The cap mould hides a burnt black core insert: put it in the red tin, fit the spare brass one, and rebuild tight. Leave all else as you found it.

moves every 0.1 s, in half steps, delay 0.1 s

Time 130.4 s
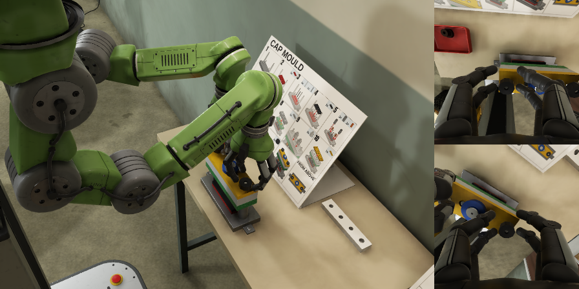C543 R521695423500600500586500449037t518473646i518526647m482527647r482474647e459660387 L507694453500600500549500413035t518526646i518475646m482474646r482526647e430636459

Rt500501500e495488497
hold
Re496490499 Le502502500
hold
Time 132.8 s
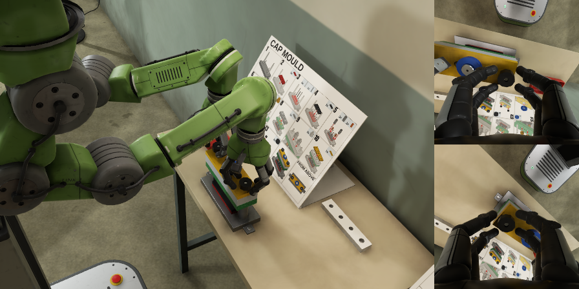C543 R519696420500600500401500516031t518477647i518523646m482523646r482477646e452647383 L503695451500600500423500564030t518523647i518477646m482477646r482523646e429653458

R498500498500386500500t500508500i500492500m500492500r500507500 L498500500500386498500t500492500i500508500m500508500r500492500
R498500500500386500500t500506500i500494500m500494500r500505500 L498500500500386498500t500494500i500505500m500506500r500494500
R498498500502386500500t500509497i500487496m500487496r500513496 L498500500500386500500t500491497i500513496m500513496r500487496
R498498500502394500500t500502500i500499500m500499500r500501500 L498500500500394500500t500498500i500501500m500501500r500499500
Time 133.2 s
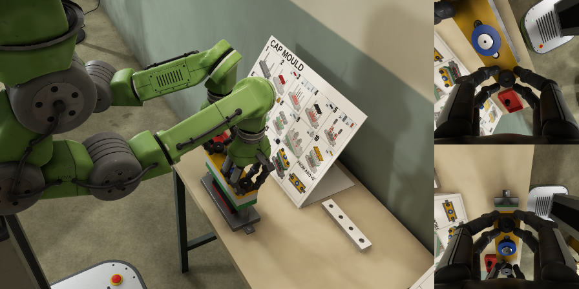C543 R518696420500600500425499434018t518483647i518517646m482517646r482482646e452643383 L503696451500600500402500481018t518517646i518483646m482483646r482517646e430657458

R498500500500436498500t500503501i500497501m500497501r500502501 L498498500500436500500i500503501m500503501r500497501
Rt500503499i500494498m500495499r500505499 Li500499501m500500501r500501501
Rt500518492i500473487m500474488r500526488 Lt500486494i500519491m500520491r500481491
R496498501500510500500t500520489i500470484m500471484r500530484 L496500501500510500500t500478489i500529484m500529484r500471484
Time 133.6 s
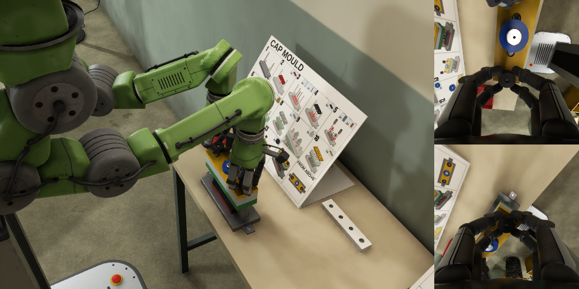C543 R519696420500600500456500410009t518488646i518512645m482512645r482487645e451642383 L503696451500600500417500445013t518516647i518486646m482487646r482514646e430658458

R498496500500548500500t500516492i500478489m500479489r500521489 L498500500500548500500t500485493i500520490m500519490r500480490
R498496500500590500500t499514494i500481491m500482491r500518492 L498496500500590498500t500487493i500520489m500517490r500481490
R498494500500610500500t499513494r500517492 L496496501500610498500i500519490
R498496500500614500500r500518491 L496498501500614500500t499486493i500521489m500518490r500480489
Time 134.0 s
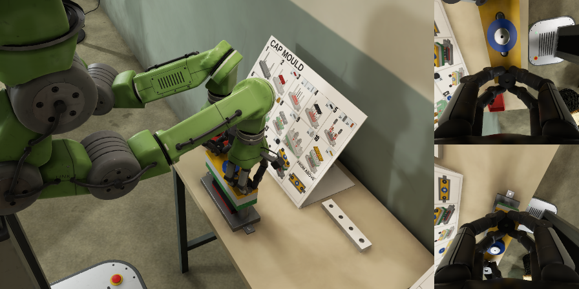C543 R518696420500600500420500440003t519490645i518509644m482509644r482491644e452645383 L503696451500600500401500488004t519510644i518490644m482493643r482509644e429657458

R498496500500614498500 L496496501500614500500t499485492i500523487m500520488r500478487
R498496500500616498500t499511495i500483492m500484492r500516493 L496496501500614500500i500524487m500521488r500477487
R498496500500614500500t499510496i500485493m500485493r500514494 L496496501500614500500e496474501
R498496500500614500500t499509496i500486494m500487494r500513494 L496496501500616500500m500520488r500478488
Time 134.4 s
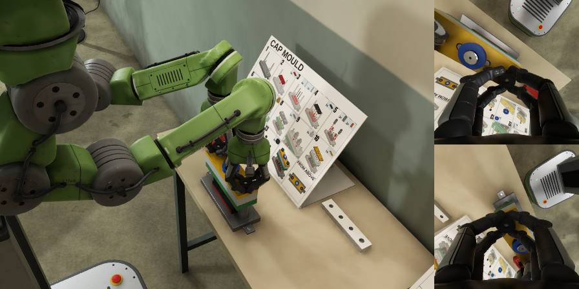C543 R519696420500600500403500523003t519490645i518509645m482509645r482491645e452650383 L503696451500600500427500568003t520509644i518490644m482493643r482509643e428653458

R498496498500614500500t499508496i500487495m500488495r500512495 L496496501500614500500i500523487
R496496499500616500500t499507497i500489495m500489495r500510496e511534506 L497496503500614500500
R496498501500614500500t499506498i500490496m500491496r500508497e509526504 L497496503500614500500e496482501
R496498501500614500500t499505498i500491496m500492496r500507497e505506503 L497496503500614498500e498488500
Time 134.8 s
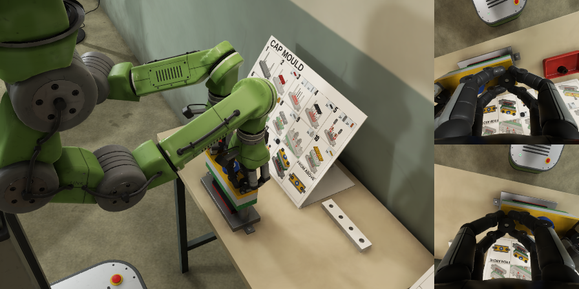C543 R519696420500600500455500589004t519490645i518510645m482510645r482490645e454656384 L503696451499600500505500600003t520509644i518490644m482493643r482508643e428649458

R496498501500614500500i500493497m500493497r500506497 L497496503500614498500
R496498501500614500500t500504498i500494498m500494498r500505498 L497496503500616500500
R496498501500614500500i500494498r500504498 L497496503502614500500
R496498501500614500500m500494498 L497496505500614498500e496472501
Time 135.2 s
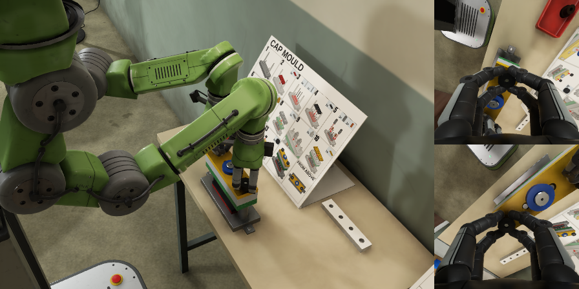C543 R519696420500600500539500592005t519489646i518511646m482510646r482490645e455659384 L503696451499600500580501560003t520509644i518490644m482493643r482508643e427646458

R496498501500614500500 L497496505500614498500
R496498501500616500500 L499496504500614498500
R496498501500616500500 L499496504502616500500
R496498501500614500500 L499496504502616500500
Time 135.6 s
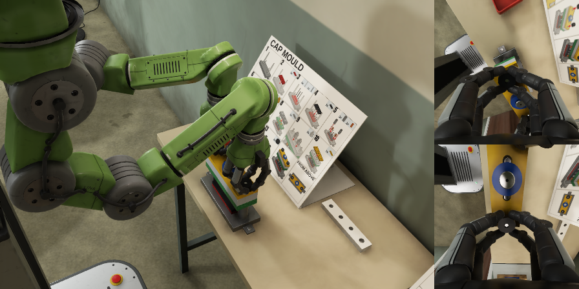C543 R519696420500600500596500529006t519489646i518511646m482511646r482490645e456662385 L503696451500600500597500477002t520509644i518490644m482493643r482509643e426641458

R496498501500614500500 L499496504500614498500
R496498501500606500500t499503499i501495498m501495498r501503499 L498496502500606498500t499487493i500523488m500520489
R496498501500564500500t500501499i500498499m500498499r500501499 L498496502500566500500t499492496i500516492m500513493r500486493
Rt500499500i500501500m500501500r500499500 Lt499502500i500502499m500499500r500499499
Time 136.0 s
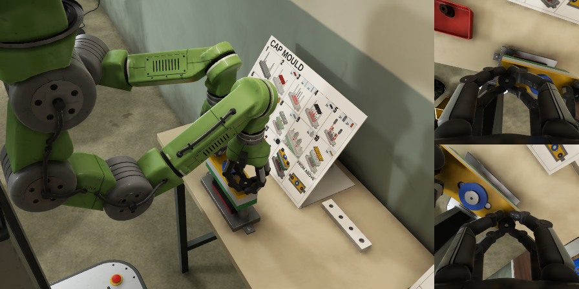C543 R519696420500600500588500452006t519489646i518511646m482511646r482490645e456662385 L502696451500600500552500414003t520509644i518490644m482493643r482509643e426638458

Rt500499500i500501500m500501500r500499500 Lt499509503i500492503m500488504r500509503
R496498501500492500500t500498500i500502500m500502500r500498500 L500496502500490498500t499510503i500490503m500487504r500510503
R498498500500452500500t500497500i500502500m500503500r500497500 L498498502500450498500t499509502i500490502m500487503r500511503
R498498500500410500500t500494500i500505500m500506500r500494500 L496500501500408500500t499504501i500495501
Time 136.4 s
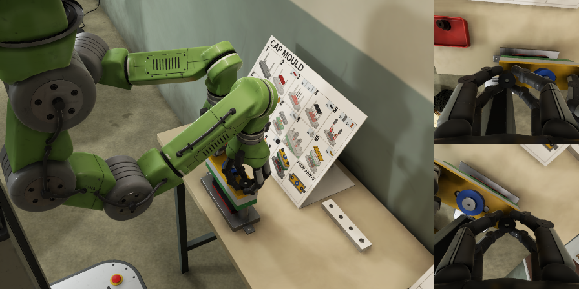C543 R518696420500600500589500455010t519487646i518514646m482512646r482488645e455661385 L503696451500600500555500416019t519518647i518483646m482483647r482517646e426639459

R498498500500390500500t500494501i500506500m500507501r500493501 L498500500500390500500t500501500i500499500m500498500r500502500
R498498500500386500500i500504500m500506500r500495501 L498500500500388500500t500499500m500501500r500499500
R498498500500386500500m500503500 L498498498500386500500m500502500
R498498500500386500500t499499500m500501500 L498498498500384500500
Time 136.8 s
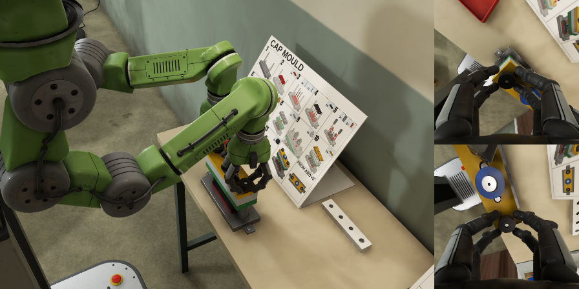C543 R519696420500600500593500536022t519481647i518519646m482519646r482481646e454657384 L503696451500600500599500484024t518520647i518480647m482479647r482521647e426643458

R498500500500386500500 L496498501500386500500
R498498500500386500500 L496500501500386500500
R496498499500386500500 L498498500500386500500
R496498501500386500500 L498498500500386500500
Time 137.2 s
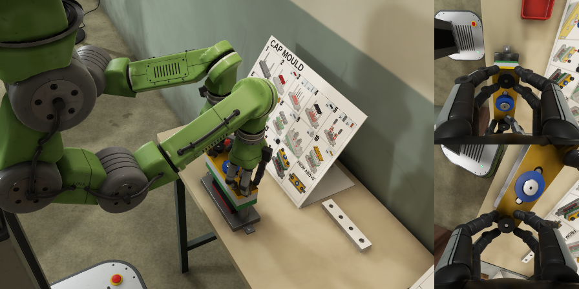C543 R519696420499600500533500594023t518480646i518519646m482520646r482481646e453653384 L503696451500600500576500565024t518520647i518480647m482480647r482520647e427648458

R498500500500386500500 L498500500500386500500
R498500500500386500500 L498500500500386500500
R498498500500386500500 L498498500500386500500
R498498500500386500500 L498498500500386500500
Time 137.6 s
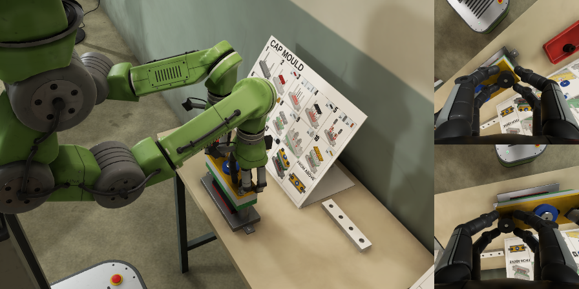C543 R518696420499600500448500586023t518480646i518519646m482520646r482481646e453649383 L503696451500600500499500600024t518520647i518480647m482480647r482520647e428652458

R498498500502386500500e498490498 L498500498500386500500
R498498498500386500500e498498498 L498498500500386500500e502510502
R498498498500386498500e500504500 L498498500500386500500e502496502
R498498500500386500500 L498498500500386498500
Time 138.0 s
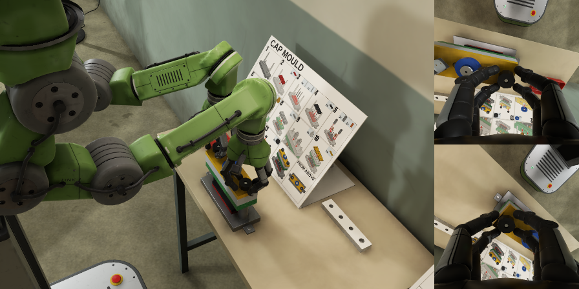C543 R519696420500600500401500516023t518480646i518519646m482520646r482481646e452648383 L503696451500600500423500564024t518520647i518480647m482480647r482520647e429654458

R496498501500386500500e502500502 L496500501500386498500e500508500
R496498501500386500500t500502500i500498500m500498500r500502500 L498498500500386500500t500497500i500503500m500504500r500497500
R498498500500386500500t500505500i500496500m500496500r500504500 L498498500500386500500t500494500i500505500m500506500r500494500
R498498500500394500500e502506500 L498498500500394498500i500505500m500506500e504508499
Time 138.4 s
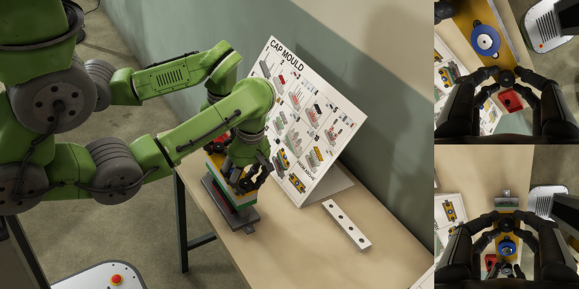C543 R518696420500600500424500434021t518481646i518518646m482519646r482482646e452646383 L503696451500600500402500481021t518518647i518481647m482482647r482519647e430657458

R498498500500436500500t500505500i500496500m500496500r500504500 L496500499500436500500t500495500i500505500m500505500r500495500
R498498500500478500500i500496500m500496500r500504500 L496498501500478500500t500496498i500504498m500505498r500496498
Rt500501500i500499500m500499500r500501500 L498498500t500490496i500513495m500513495r500487495
Rt500507497i500489496m500490496r500510496 Lt500492497i500510496m500510496r500490496
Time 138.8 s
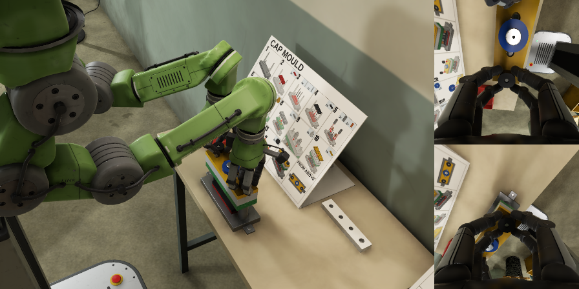C543 R519696420500600500456500410012t518486647i518514646m482514646r482486646e452648383 L503696451500600500417500444011t518514647i518486646m482488646r482512646e429657458

Rt500513494i500483492m500483492r500517492 Lt500491497i500511496m500510496r500490496
Rt500513493i500482491m500482491r500518491
Rt500512495i500484493m500485493r500516493 Lr500491497
Rt500510496i500486494m500487495r500514494 Lt500494498i500508497m500508497r500492497
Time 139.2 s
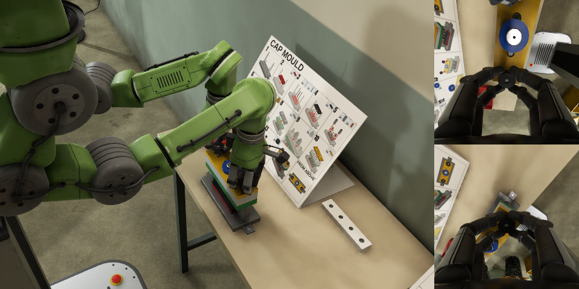C543 R519696420500600500456500410004t519491645i518510645m482510644r482490645e452648383 L503696451500600500417500445007t519511646i518488646m482490646r482510645e429657458

Lt500495498i500507498m500506498r500494498
Rt499509496i500487494m500488495r500513494 L498496500t499496498i500506498m500505498
Rt499508497i500488495m500489495r500512495 Li500505498r500496498
Rt499507497i500489496m500490496r500510496 Lt499497499i500504499m500504499r500496499
Rt500506498i500490497m500491497 Lm500503499r500497499
Ri500491497m500492497r500509497 Lr500496499
R496498501500526498500t500505498i500492497m500493497r500507497 L496498501500526500500i500504499
R496498501500572498500t499504498i500493497m500494498r500506498 L496498501500572500500t500497499i500503499m500503499r500497499
R498498500500604500500t499503499i500495498m500496499r500505499 L498498500500604500500
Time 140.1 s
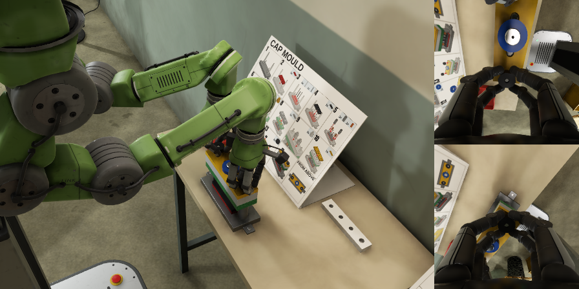C543 R519696420500600500442500418005t519490646i518511646m482510645r482490645e452649383 L503696451500600500409500458008t519512646i518488646m482490646r482511646e429656458

R498498500502614500500i500496498r500504499 L498498500500614500500t500498499
R496500501500614500500i500495498r500505498 L496498501500614500500i500502499m500502499r500498499
R498500500500614500500i500495498 L496498501500614500500t499499499m500501499r500499499
R498498500500614500500i500496498m500496498r500504498 L498498500500614500500i500502499
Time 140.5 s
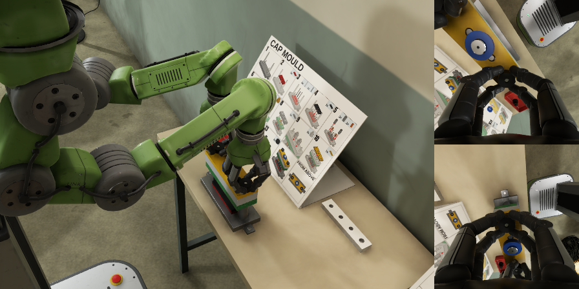C543 R519696420500600500400500490006t519489646i518511646m482511646r482489646e453654384 L503696451500600500409500542009t519512646i518487647m482489646r482511646e428652458

R496498501500614500500t500503499i500497499m500497499r500503499 L498498500500614500500t500498499i500503498m500503499r500498499e496474501
R496500501500614500500t500502499r500503499 L496498501500614500500t500495499i500507498m500507498r500494498
R498500500500614500500 L496498501500614500500t500493497i500511496m500510496r500490496
R498498500500614500500i500497499 L496498501500614500500t499493497m500510496r500490496
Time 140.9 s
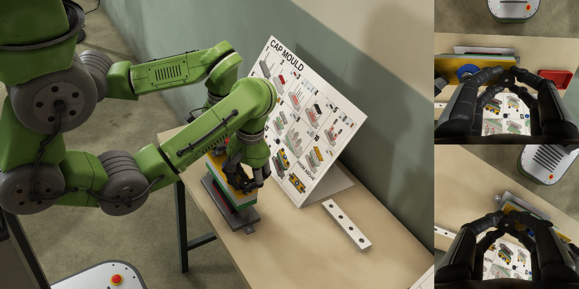C543 R519696420500600500428500570006t519489646i518511646m482511646r482489646e454659384 L503696451500600500473500596007t519511646i518488646m482490646r482511646e427648458

R496498501500614500500 L496498501500614500500t499495498i500508497m500508497r500493497
R496500501500614500500t499504498i500495498m500495498r500505498 L496496501500614500500t499497499i500506498m500505498r500495498
R496500501500614500500 L496496501500614500500t500498499i500504498m500504498r500496499
R496498501500612500500 L497498503500614500500t500499499i500503499m500503499r500497499
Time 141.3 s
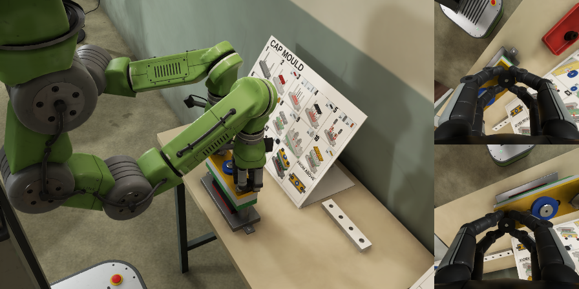C543 R519696420500600500508500600006t519489646i518511646m482511646r482489646e455662385 L503696451500600500557500582006t519511646i518488646m482490646r482510646e427644458

R496498501500614500500t500505499i500493498m500493498r500507498 L497498503500614500500i500502499m500502499r500498499
R498498500500614500500t500506498i500492497m500492497r500508497 L497498503500614500500
R498498500502614500500 L497498503500614500500t499498499i500504498m500504498r500496498
R496498501502614500500t500504498i500494498m500494498r500506498 L497496503500614498500t499496499i500507498m500506498r500494498
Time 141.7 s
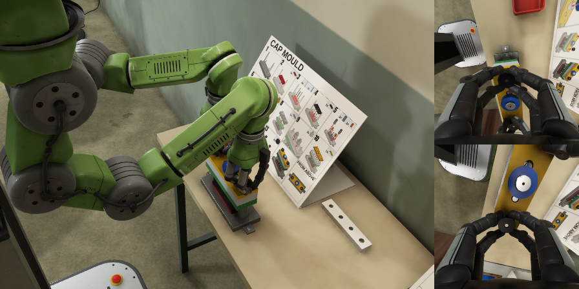C543 R519696420500600500581500559005t519490646i518511646m482511646r482490646e456662385 L503696451499600500600501510007t519511646i518488646m482490646r482511646e426640458

R496498501500616500500t500503499i500496499m500496499r500504499 L498496502500614498500t499495498i500508497m500508497r500492497e498494500
R496500501500614500500t499502499i500497499m500498499r500502499 L498498502500614500500t500494498i500509497m500509497r500491497
R498500500500614500500t499501499i500498499m500499499r500501499 L498498502500616500500i500507497m500507497r500492497e502502500
R498500500500588500500t500501500i500499500m500499500r500501500 L498496502500588498500t500496498i500506497m500505497r500494497
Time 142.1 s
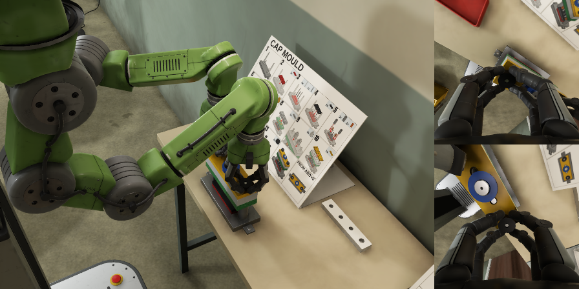C543 R518696420500600500597500476006t519489646i518511646m482512646r482490646e456662385 L503696451499600500572501430005t519511646i518489646m482491646r482511646e426640458

R496498501500542500500t500501500i500499500m500499500r500501500 L498496502500542498500t499501499i500500499m500499499r500500499
R496498501t501500500i500501500m500501500r500499500 Lt499507501i500494501m500492501r500506501
Rt500499500i500502500m500501500r500498500 L498496500500498500500t499508501i500492501m500490501r500508501
R498500500500472500500t500497500i500502500m500502500r500497500 L498498500500472500500t500507501i500492501m500490501r500508501
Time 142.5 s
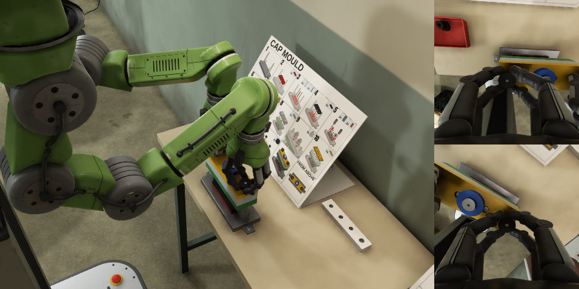C543 R518696420500600500586500449008t519489646i518512646m482513646r482489646e456662385 L503696451500600500548500412013t519515646i518486646m482487646r482514646e426639459

R498500500500428500500t500497500i500503500m500503500r500497500 L498500500500428500500t500504500
R498498500500398498500t500493500i500507500m500507500r500493500 L498500500500398500500t500501500i500498500m500498500r500502500
R498498500500388498500t499493500i500507500m500508501 L498500500500388500500
R498498500500386500500t499496500i500504500m500505500 L496498501500384500500m500501500r500499500
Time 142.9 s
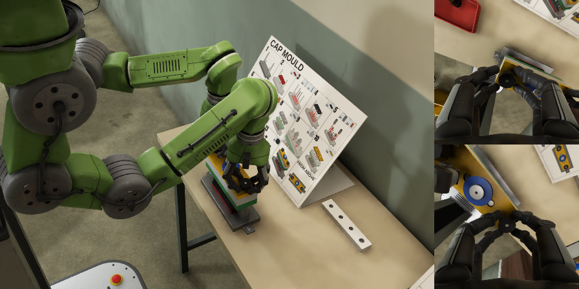C543 R518696420500600500600500504018t519483646i518518646m482517646r482484646e455659384 L503696451500600500588500452024t518520647i518480647m482480646r482520647e426643459

R498498500500386500500i500501500m500501500 L496498501500384500500
R498498500500386500500r500499501 L498500498500386500500
R498498500500386500500 L498500498500386500500
R498498500500386500500 L498498500500386500500
